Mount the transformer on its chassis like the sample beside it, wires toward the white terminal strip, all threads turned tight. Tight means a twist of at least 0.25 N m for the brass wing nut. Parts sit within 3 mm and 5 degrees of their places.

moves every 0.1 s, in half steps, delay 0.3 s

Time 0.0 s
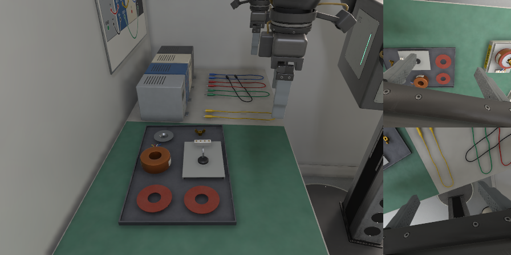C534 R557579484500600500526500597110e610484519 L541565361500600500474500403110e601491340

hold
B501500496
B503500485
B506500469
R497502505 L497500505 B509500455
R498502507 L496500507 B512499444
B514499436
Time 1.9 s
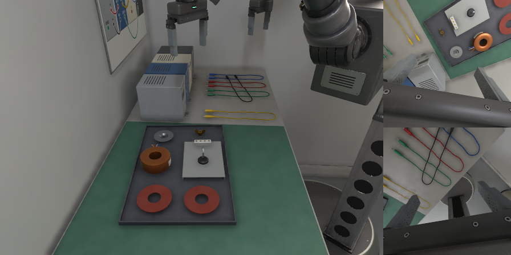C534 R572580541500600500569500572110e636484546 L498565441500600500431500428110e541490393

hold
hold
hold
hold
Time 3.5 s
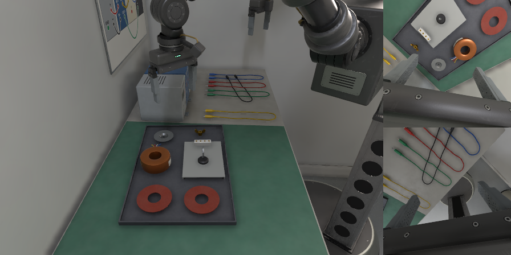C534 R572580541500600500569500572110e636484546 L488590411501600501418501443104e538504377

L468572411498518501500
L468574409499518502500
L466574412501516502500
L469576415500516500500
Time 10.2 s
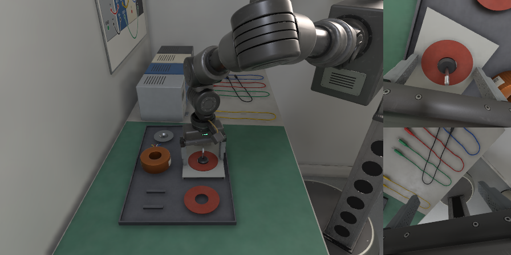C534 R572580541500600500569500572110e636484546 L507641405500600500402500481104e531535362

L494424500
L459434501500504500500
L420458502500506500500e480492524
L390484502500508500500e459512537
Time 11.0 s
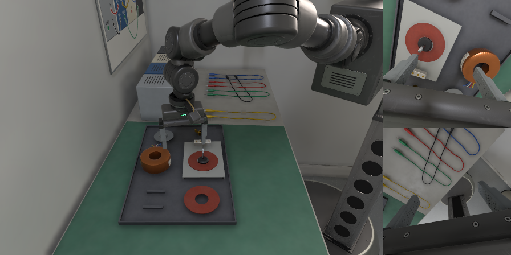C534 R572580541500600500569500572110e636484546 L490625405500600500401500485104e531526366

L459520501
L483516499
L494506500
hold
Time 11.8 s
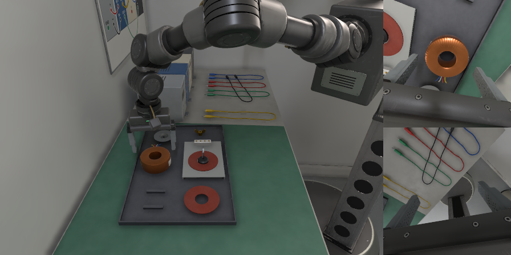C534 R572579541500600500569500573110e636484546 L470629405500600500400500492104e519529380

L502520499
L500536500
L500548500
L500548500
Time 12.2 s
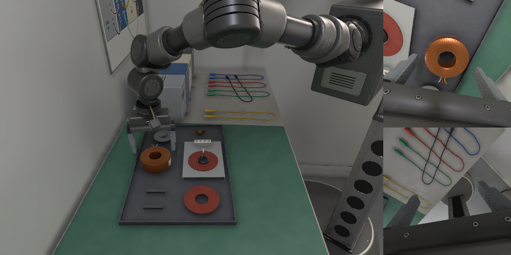C534 R572580541500600500569500572110e636484546 L470630405500600500400500492104e519530380

L500536500
L500518500
hold
hold
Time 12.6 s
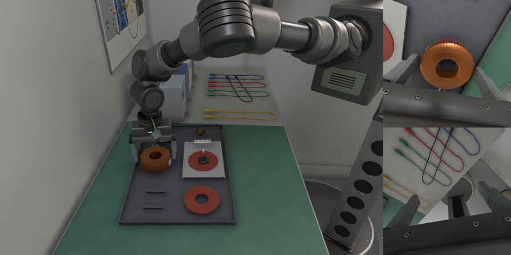C534 R572580541500600500569500572110e636484546 L470639405500600500400500492104e517534381

L501500502500500500475
hold
L500500500
hold
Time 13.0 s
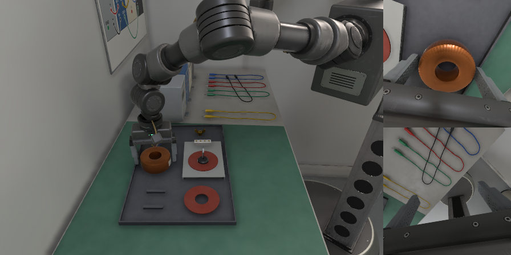C534 R572579541500600500569500572110e636484546 L470640405500600500400500492104e516536381

hold
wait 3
L500486500
L500470500
L501438502
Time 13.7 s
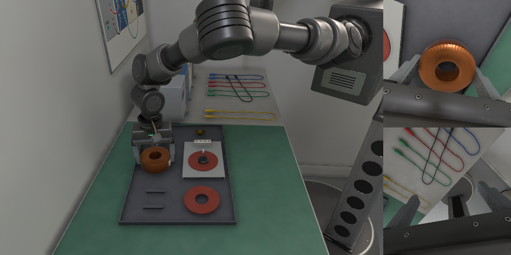C534 R572580541500600500569500572110e636484546 L470641405500600500400500492093e516536381

L509412504
L542402502501504502500
L580420502500506500500
L612452499500508500500e560480433
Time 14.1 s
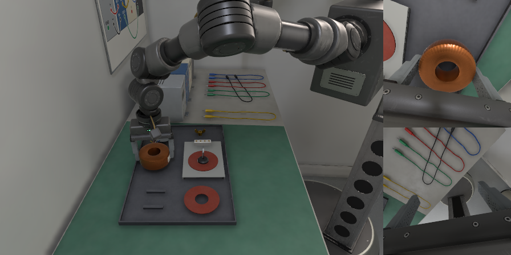C534 R571580540500600500569500573110e636484546 L470634405501600500400500492093e518533380

L624482498500508500500e561486437
L621496501500508500500e555484451
L604496501499508498500e544476471
L577498501499506498500
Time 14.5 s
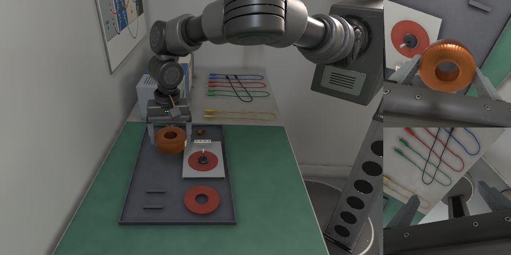C534 R571579541500600500569500572110e635484546 L487622405500600500400500496093e528526370

L548500501
L521500502
hold
L502494501
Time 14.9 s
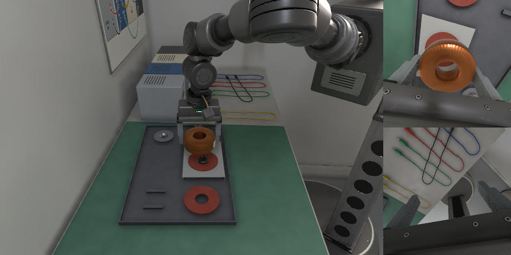C534 R572580541500600500569500572110e636484546 L506622405500600500400500500093e537523362

hold
hold
hold
hold
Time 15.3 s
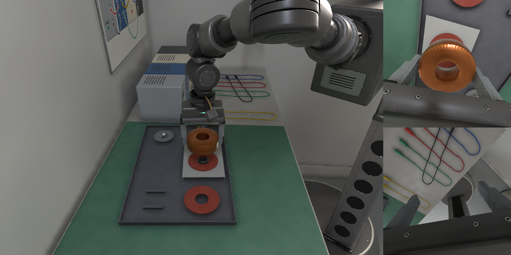C534 R571580541500600500569500572110e636484546 L507623405500600500400500500093e537523361

L502492499
hold
L504492501
hold
L502492501
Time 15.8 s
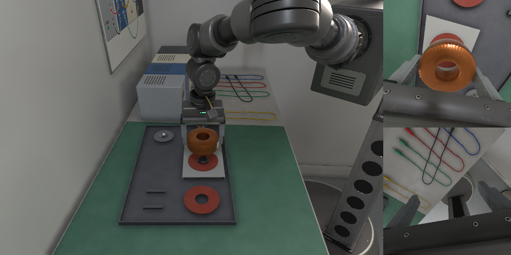C534 R571580541500600500569500572110e636484546 L507623405500600500400500500093e538523361

hold
L502498501
L502510501
L502526501
L500540500500502500500
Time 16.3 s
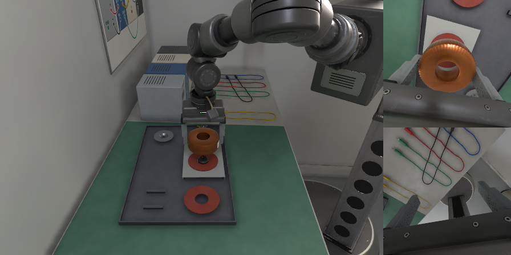C534 R571580541500600500569500572110e636484546 L507623405500600500400500501093e538523361

L500544500
L502538501
L502524501
L502514501
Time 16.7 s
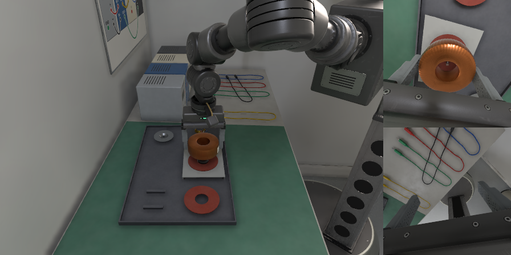C534 R571580541500600500569500572110e636484546 L507629405500600500400500501093e535527361

L502510501501500502513
hold
hold
hold
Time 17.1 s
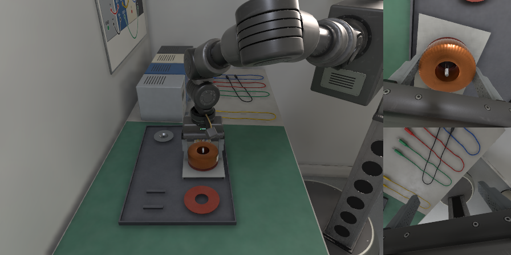C534 R571580541500600500569500572110e636484546 L507637405500600500400500501093e533533361

hold
hold
hold
hold
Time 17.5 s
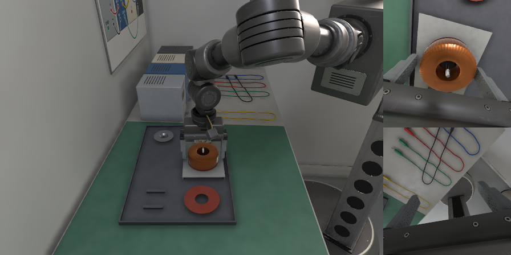C534 R572580541500600500569500572110e635484546 L507637405500600500400500501106e533533361

L500484500
L499468498
L501444489
L501432473
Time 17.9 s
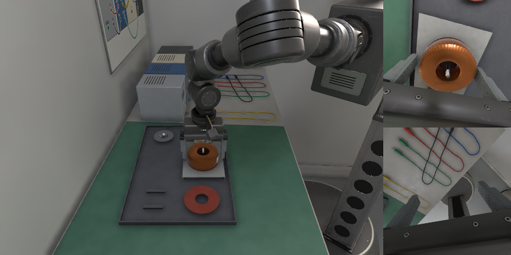C534 R572580541500600500569500572110e635484546 L507637405500600500400500501106e533533361

L496450437
L493480404
L491498382
L491504380
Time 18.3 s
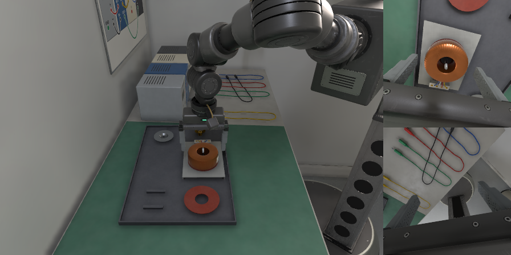C534 R572580541500600500569500572110e635484546 L507626401499600500400499501106e538525360

L494514391
L494526408
L496534443
L499534473
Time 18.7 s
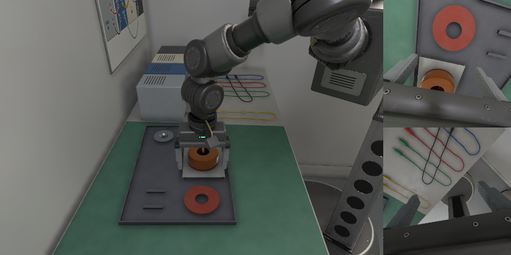C534 R572580540500600500569500573110e636484546 L505626378500600501400500501106e549518356

L500522494
hold
hold
hold
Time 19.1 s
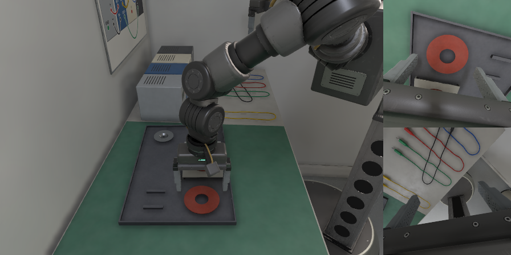C534 R572580541500600500569500572110e636484546 L505632368500600501400500502106e550520353

hold
hold
hold
L498500501
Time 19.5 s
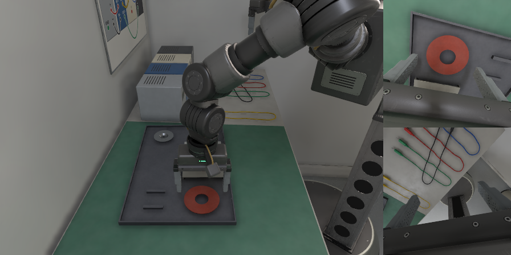C534 R572580541500600500569500572110e636484546 L505632368500600500400500501106e550521353

hold
hold
hold
L500512500
L500524500
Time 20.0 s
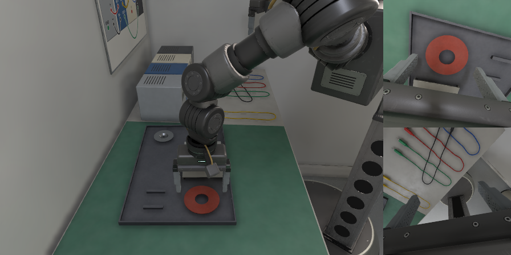C534 R572580541500600500569500572110e636484546 L505632368500600500400500501106e550521353

L500536500
L500540500
L500534500
L500522500
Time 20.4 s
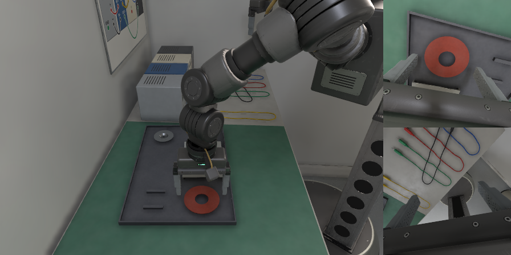C534 R572580541500600500569500572110e636484546 L505636368500600500400500501106e549522353

hold
hold
hold
L500500500499500498474
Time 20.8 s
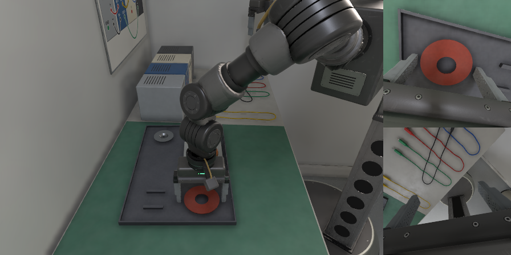C534 R572580541500600500569500572110e636484546 L505642368500600500400500501106e546527353

hold
hold
hold
hold
hold
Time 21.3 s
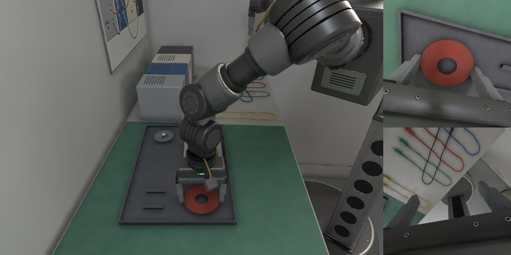C534 R572580541500600500569500572110e636484546 L505642368501600500400501501093e545527353

hold
L501488502
L501470502
L501442502
L503422510500504500500
L504428545500516500500
L507448581500526500500
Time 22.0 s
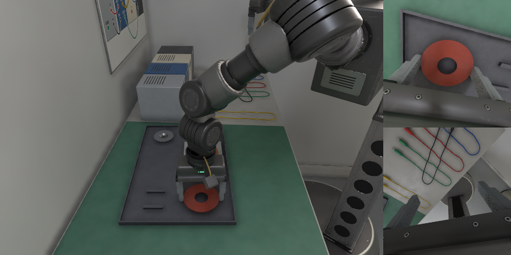C534 R572580541500600500569500572110e636484546 L505640368501600500400501501093e546526353

L507476606500534500500
L506494615500536500500
L508504614500536500500
L506504602500534500500
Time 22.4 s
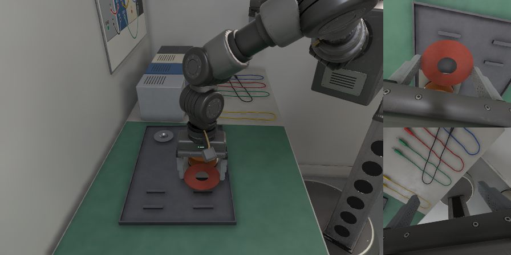C534 R572579541500600500569500572110e636484546 L505626376500600500401500511093e549517355

L506506577502524499500
L504506549502514499500
L502506522502508499500
hold
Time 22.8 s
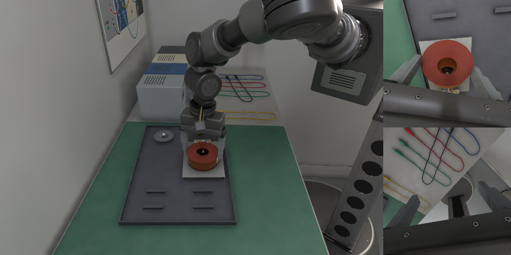C534 R572580541500600500569500572110e636484546 L507626399500600499407500536093e540521360

hold
L500498500
hold
hold
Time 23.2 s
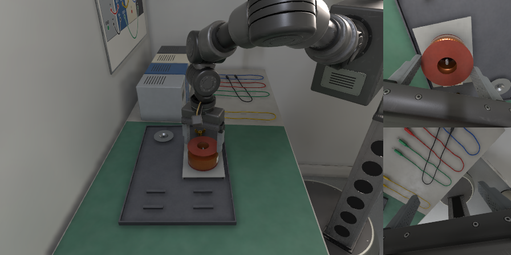C534 R572580541500600500569500573110e636484546 L507627405500600500410500543093e536525362

L500510500
L500522500
L502524499498500501500
L502520499498500501511
L500510500
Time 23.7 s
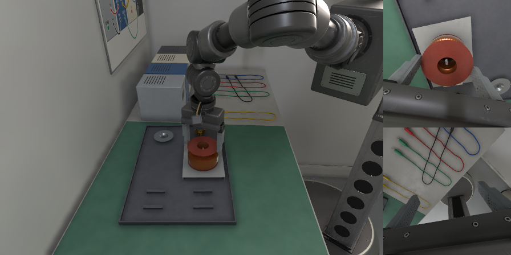C534 R572580541500600500569500572110e636484546 L507627405500600500409500542093e536525362

hold
hold
hold
hold
